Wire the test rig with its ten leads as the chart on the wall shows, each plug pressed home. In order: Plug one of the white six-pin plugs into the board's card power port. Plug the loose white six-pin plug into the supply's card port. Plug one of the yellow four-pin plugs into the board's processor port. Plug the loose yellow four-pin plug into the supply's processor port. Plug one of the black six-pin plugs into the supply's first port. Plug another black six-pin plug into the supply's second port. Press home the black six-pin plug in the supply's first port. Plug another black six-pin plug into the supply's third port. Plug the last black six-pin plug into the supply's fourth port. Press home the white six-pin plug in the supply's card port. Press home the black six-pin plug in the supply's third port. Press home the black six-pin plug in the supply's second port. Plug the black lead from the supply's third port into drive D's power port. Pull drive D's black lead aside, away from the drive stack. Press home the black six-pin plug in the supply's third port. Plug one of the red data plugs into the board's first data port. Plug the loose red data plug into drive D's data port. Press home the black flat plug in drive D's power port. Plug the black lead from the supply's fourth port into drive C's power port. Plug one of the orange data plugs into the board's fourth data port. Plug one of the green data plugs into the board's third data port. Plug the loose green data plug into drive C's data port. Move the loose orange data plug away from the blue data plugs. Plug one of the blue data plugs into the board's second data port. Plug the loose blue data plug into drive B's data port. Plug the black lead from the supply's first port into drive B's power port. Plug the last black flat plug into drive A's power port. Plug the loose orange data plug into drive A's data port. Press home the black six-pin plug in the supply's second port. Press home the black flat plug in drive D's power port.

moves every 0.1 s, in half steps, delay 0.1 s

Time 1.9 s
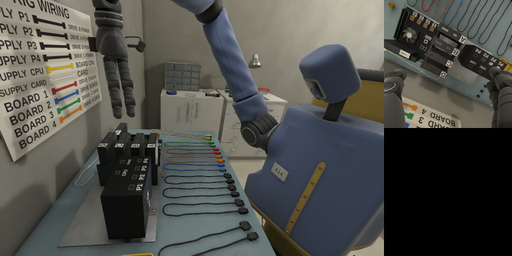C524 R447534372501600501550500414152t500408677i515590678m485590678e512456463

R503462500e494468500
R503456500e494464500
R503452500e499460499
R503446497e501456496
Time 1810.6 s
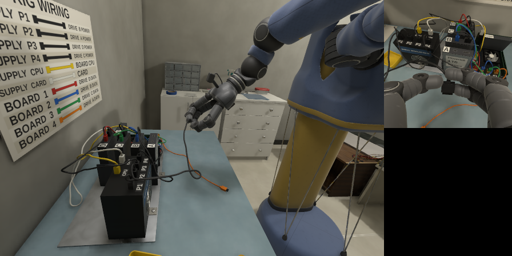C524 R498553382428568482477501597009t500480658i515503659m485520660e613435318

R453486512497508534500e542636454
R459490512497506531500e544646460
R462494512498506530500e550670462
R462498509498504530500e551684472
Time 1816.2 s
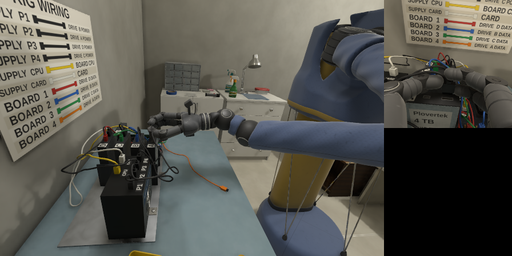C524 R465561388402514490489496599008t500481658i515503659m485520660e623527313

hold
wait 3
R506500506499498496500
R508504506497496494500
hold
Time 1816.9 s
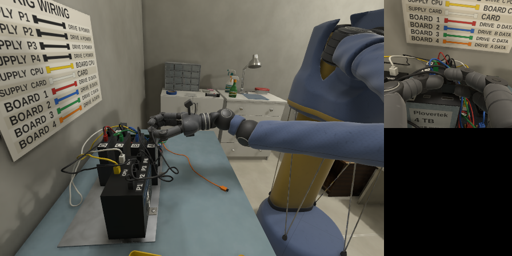C524 R465561388402515489488496599008t500481658i515503659m485520660e623527313

R503498503499500499500
hold
hold
hold
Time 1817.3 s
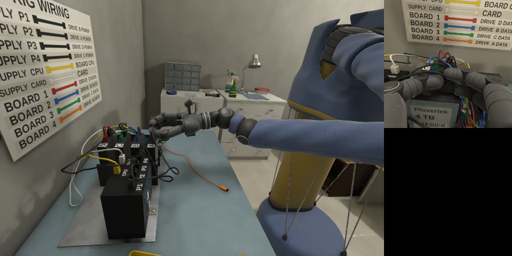C524 R465562388402517488487498599008t500481658i515503659m485520660e622526313

hold
R504496504
R503496506
hold
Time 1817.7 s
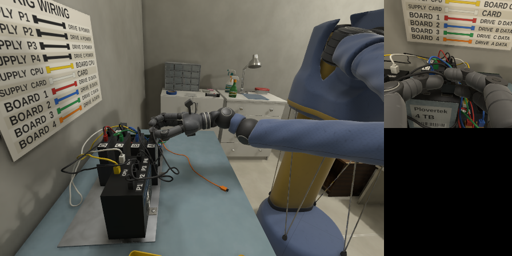C524 R466562388402517488487498599008t500481658i515503659m485520660e623526313

hold
hold
hold
hold
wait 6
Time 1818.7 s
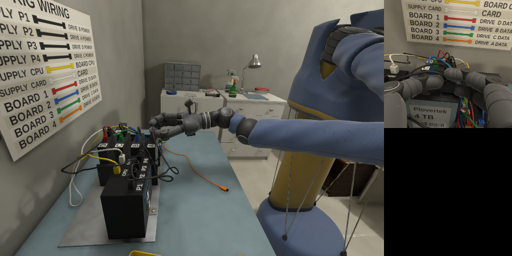C524 R465562389402517488487498599008t500481658i515503659m485520660e622526313

hold
hold
hold
hold
hold
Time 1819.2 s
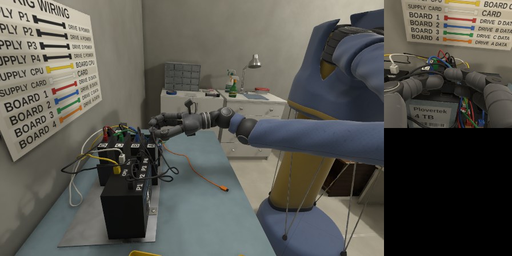C524 R465562389402517488487498599008t500481658i515503659m485520660e622526313

hold
hold
hold
hold
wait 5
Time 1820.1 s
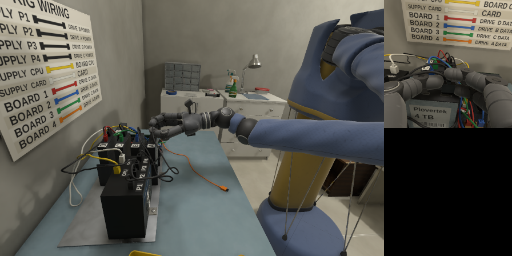C524 R465562389402517488487498599008t500481658i515503659m485520660e622526313

hold
hold
hold
hold
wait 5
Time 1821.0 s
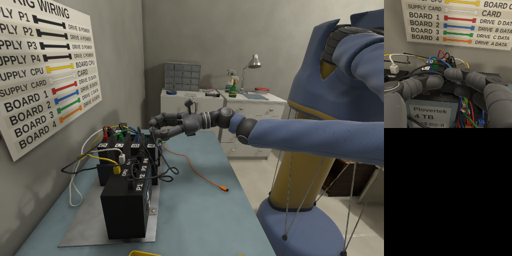C524 R465562389402517488487498599008t500481658i515503659m485520660e622526313

R503498500501500499500
R501498499503500497500
R501496499
hold
R503496503500500500500
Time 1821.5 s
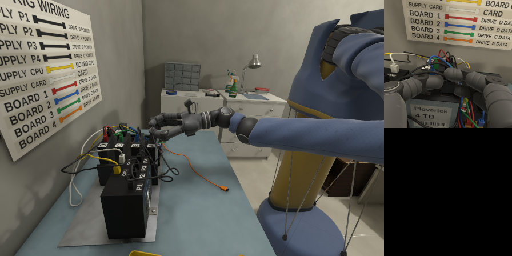C524 R465562388402518488487496599008t500481658i515503659m485520660e623525313

hold
hold
hold
hold
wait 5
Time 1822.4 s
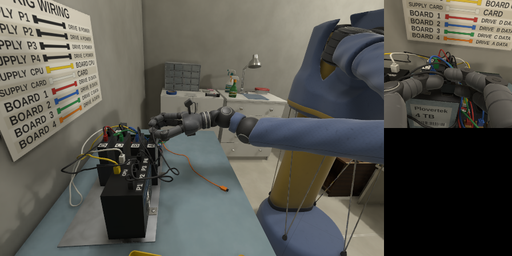C524 R465562388402518488487496599008t500481658i515503659m485520660e623525313

hold
hold
hold
hold
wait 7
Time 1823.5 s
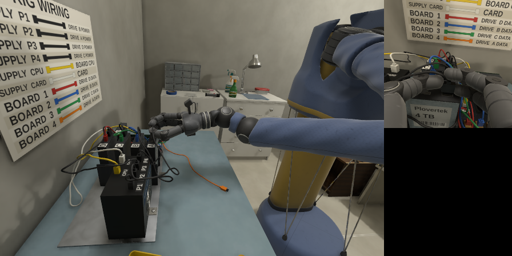C524 R465562388402518488487496599008t500481658i515503659m485520660e623525313

hold
hold
hold
hold
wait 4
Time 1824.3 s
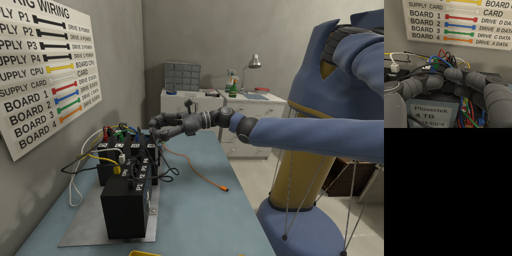C524 R465562388402518488487496599008t500481658i515503659m485520660e623525313

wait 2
R500500503
R500502503501500499500t500510495i500494497m500489496
R501502501
R503500503
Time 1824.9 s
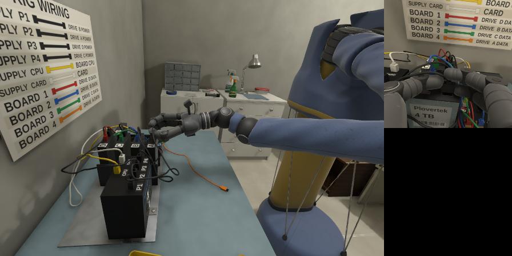C524 R465563388402519488487496599008t500481658i515502658m485520660e623525313

R503502503
R501504504
R500504503
R501506501
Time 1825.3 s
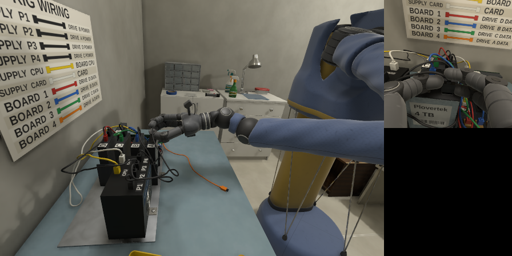C524 R465563388403519488487495599008t500481658i515503659m485520661e623526313

hold
hold
hold
hold
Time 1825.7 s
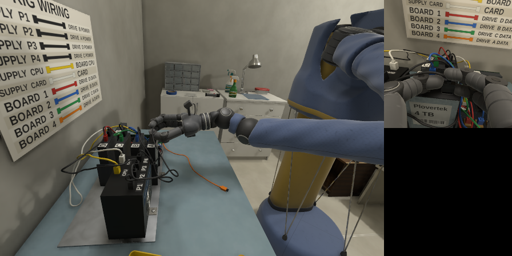C524 R465563388403519488487495599008t500481658i515502659m485520661e623526313

R501506501
hold
R500506503
R500508503
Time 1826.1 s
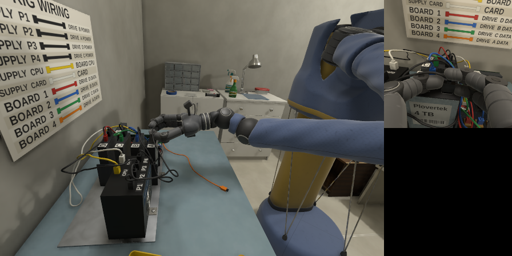C524 R465564388403519488487495599007t500481658i515503659m485520661e623526313

R501508501
hold
hold
R501504501t500510495
R501500501t500507497i500501499m500492497
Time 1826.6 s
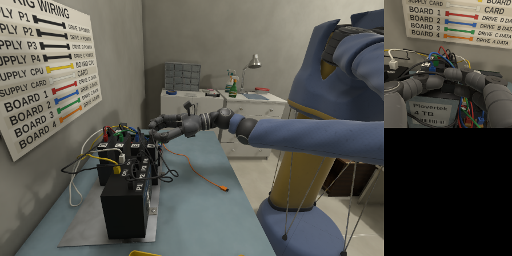C524 R465564388403519488487495599007t500481658i515502659m485520661e623526313

Rt500500499i500512500m500498498
R501500501t500496501i500518501m500502499
R501498501t500495501i500518501m500502499e493498501
R501496501t500495501i500513501
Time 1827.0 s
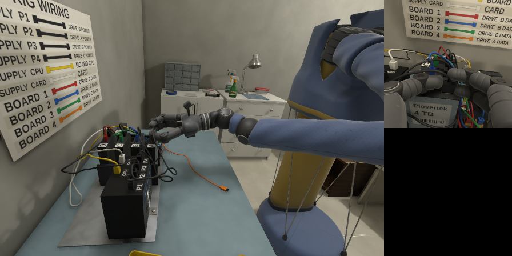C524 R465564388403519488487495599014t500480658i515512659m485521660e623526313

R503494503i500505501
R503492503t500499500i500500501m500501501
Rt500501500i500499500m500501501
Ri500499500
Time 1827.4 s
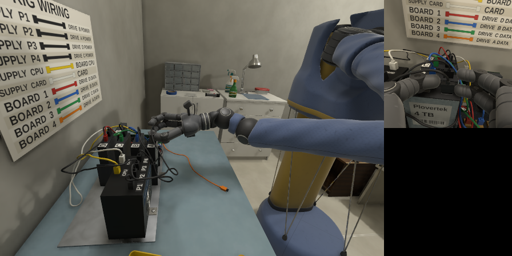C524 R465563388403519488487495599025t500475659i515523660m485522660e622525313

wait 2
Rt500505500i500495500m500495500
hold
Rt500501500i500495500m500495500
Rt500498500i500495500m500500499
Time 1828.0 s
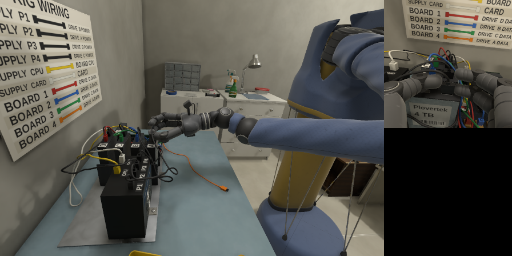C524 R465563388403519488487496599018t500479659i515519660m485521661e622525313

Ri500495500
Ri500495500
Ri500495500
Ri500495500
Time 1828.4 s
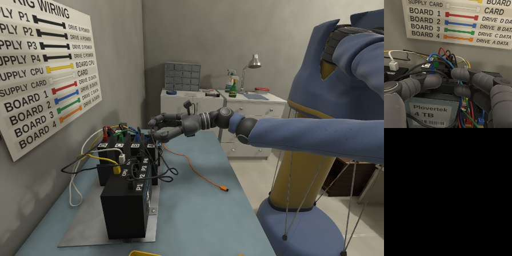C524 R465563388403519488487495599018t500477659i515514660m485521660e622525313

Ri500495500
Rt500503499i500499499m500498499
Rt500507497i500498498m500495498
Rt500510495i500495496m500492496
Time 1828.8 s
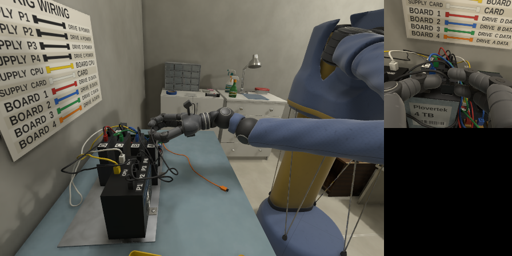C524 R465563388403519488487496599015t500477659i515509660m485521660e622525313

Rt500511495i500494496m500490496
Ri500494497
hold
hold
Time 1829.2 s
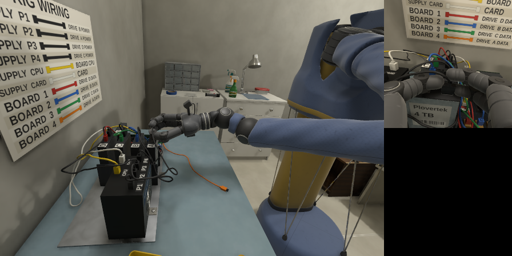C524 R465563388403519488487495599009t500482657i515506657m485521660e622525313

Rt500509496m500489496
Ri500496498
hold
R501496501503500500500t500512494i500493497m500486495
R500498500509502497500t500513493i500492497m500486494
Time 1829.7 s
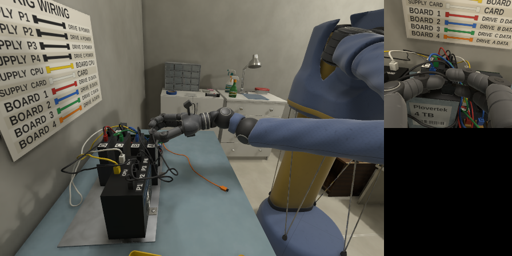C524 R465563388403519488487496599008t500482658i515505657m485521660e622525313

R500498500510504496500m500485494
R503498500503504497500t500513493
R501500501500506500500i500493496
R501500501500506500500t500513493
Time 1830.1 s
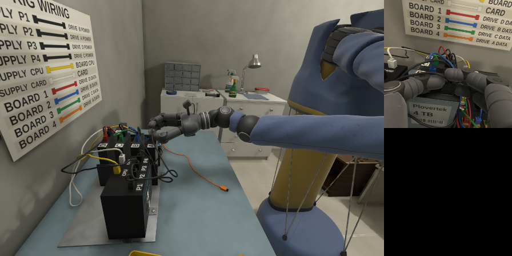C524 R465563388403521491489491599007t500483658i515503658m485521661e624522311

R501500501500502500500
R501502501500496500500
R501502501500492500500
R501502501499492499500
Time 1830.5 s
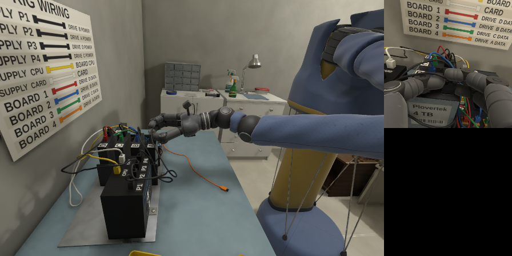C524 R465563388403522492490490599006t500483657i515503657m485521661e624522311

R500502503499498501500
R500502503499506501500
R501504501499510501500
hold
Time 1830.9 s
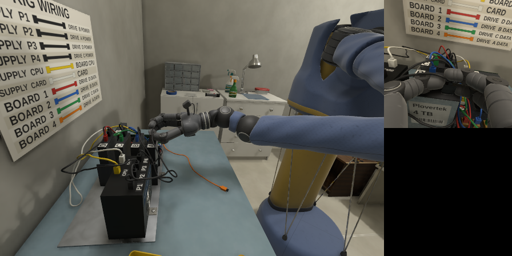C524 R465564388403522491489491599006t500484657i515503657m485521661e624522312

R501504501
R501504501500496500500
R501504501500494500500
hold
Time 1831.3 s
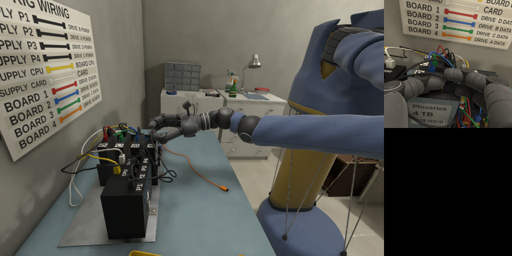C524 R465564388403522493491491599006t500484657i515503657m485521661e624522311

hold
R501504501
hold
hold
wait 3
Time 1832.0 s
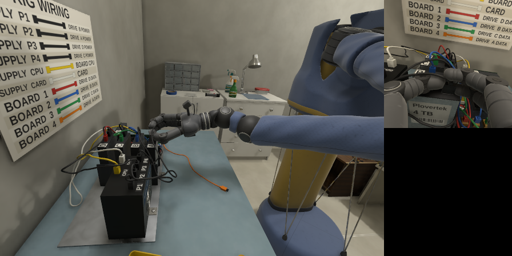C524 R465564388403522492489490599005t500484657i515502657m485521661e624523312

hold
hold
hold
hold
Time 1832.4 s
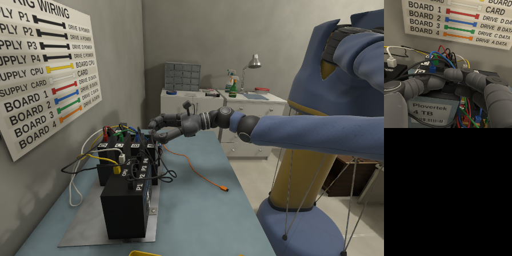C524 R465564388403522492489490599005t500484657i515502657m485521661e624523312

hold
hold
hold
hold
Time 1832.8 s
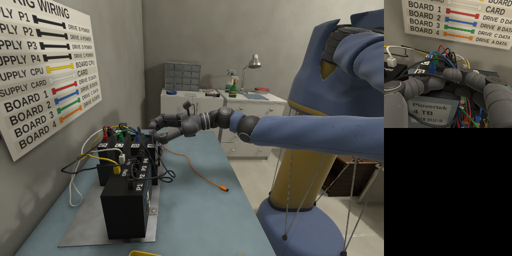C524 R465564388403522492489490599004t500484657i515501656m485521661e624523312

hold
hold
hold
Rt500512494i500495498m500483493
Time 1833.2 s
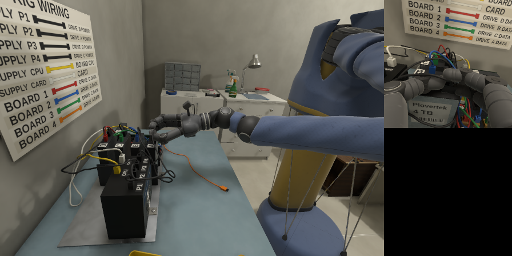C524 R465564388403522492489490599004t500485657i515501656m485521661e624523312

hold
hold
hold
hold
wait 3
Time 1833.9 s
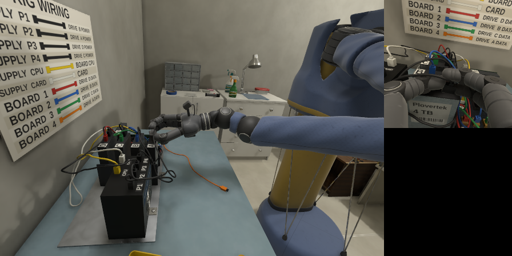C524 R465564388403522492489490599003t500485657i515500657m485521661e624523312

hold
hold
hold
hold
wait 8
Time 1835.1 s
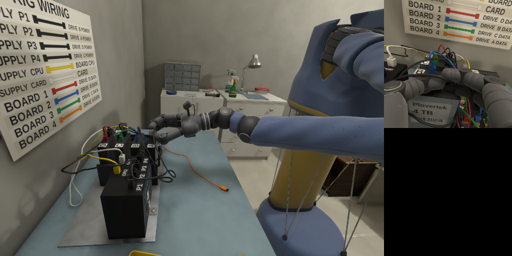C524 R465564388403522492489490599003t500485657i515499657m485521661e624523312

hold
hold
hold
hold
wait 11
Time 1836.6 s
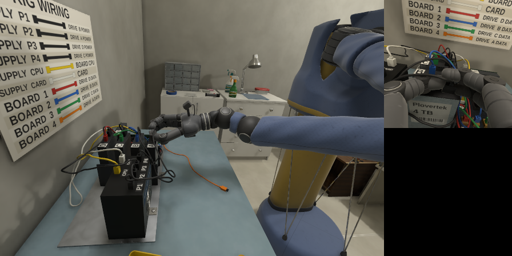C524 R465564388403522492489490599003t500485657i515499656m485521661e624523312

hold
hold
hold
hold
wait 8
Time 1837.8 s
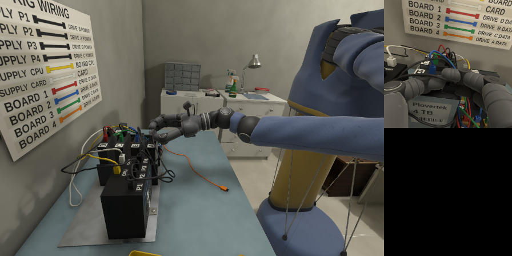C524 R465564388403522492489490599003t500485657i515499656m485521661e624523312

hold
hold
hold
hold
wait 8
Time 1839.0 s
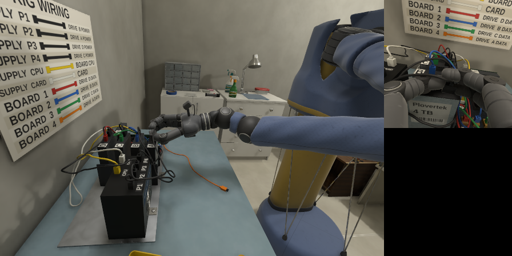C524 R465564388403522492489490599003t500485657i515499656m485521661e624523312

hold
hold
hold
hold
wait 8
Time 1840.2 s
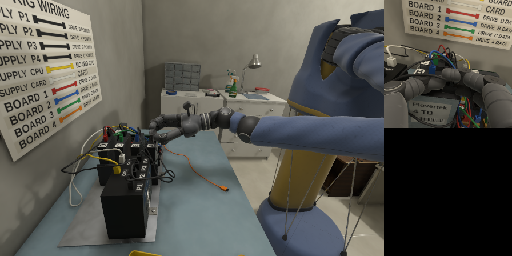C524 R465564388403522492489490599003t500485657i515499656m485521661e624523312

hold
Rt500510496i500499499m500485494
Rt500508497i500500499m500486495
Rt500507497i500501500m500487495
Rt500507497
Rt500506498m500488496
Ri500501501
